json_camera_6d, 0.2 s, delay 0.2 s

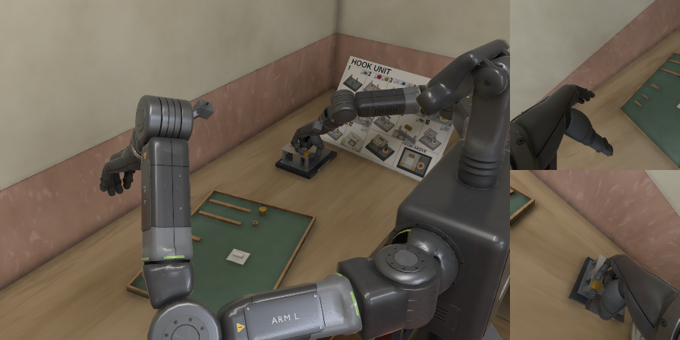R 161 -41 1478, 3 84 55, -77 -33 55, 10, tips 18 30 106, 18 65 107, 6 45 63, -10 42 57, -22 41 51. L -203 48 877, 1 84 55, 78 34 -53, 96, tips 15 12 123, 21 -106 124, 4 -106 125, -13 -107 122, -28 -104 102. Base. Camera 845, -1 -84 -55
{"right": {"position": [0.161, -0.041, 1.478], "rotation": [-0.639, 0.437, -0.633, -0.769, -0.331, 0.547], "gripper": 0.010, "thumb": [0.018, 0.030, 0.106], "index": [0.018, 0.065, 0.107], "middle": [0.006, 0.045, 0.063], "ring": [-0.010, 0.042, 0.057], "little": [-0.022, 0.041, 0.051]}, "left": {"position": [-0.203, 0.048, 0.877], "rotation": [0.630, -0.434, 0.644, 0.777, 0.338, -0.532], "gripper": 0.096, "thumb": [0.015, 0.012, 0.123], "index": [0.021, -0.106, 0.124], "middle": [0.004, -0.106, 0.125], "ring": [-0.013, -0.107, 0.122], "little": [-0.028, -0.104, 0.102]}, "base": [0.000, 0.000, 0.000]}

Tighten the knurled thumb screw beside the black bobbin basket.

{"right": {"position": [0.160, -0.042, 1.479], "rotation": [-0.022, 0.545, -0.838, -0.999, 0.008, 0.032], "gripper": 0.009, "thumb": [0.018, 0.031, 0.106], "index": [0.018, 0.065, 0.108], "middle": [0.006, 0.045, 0.063], "ring": [-0.010, 0.042, 0.057], "little": [-0.022, 0.041, 0.051]}, "left": {"position": [-0.203, 0.048, 0.877], "rotation": [0.630, -0.434, 0.644, 0.777, 0.338, -0.531], "gripper": 0.096, "thumb": [0.015, 0.012, 0.123], "index": [0.021, -0.106, 0.124], "middle": [0.004, -0.106, 0.125], "ring": [-0.013, -0.107, 0.122], "little": [-0.028, -0.104, 0.102]}, "base": [0.000, 0.000, -0.001]}
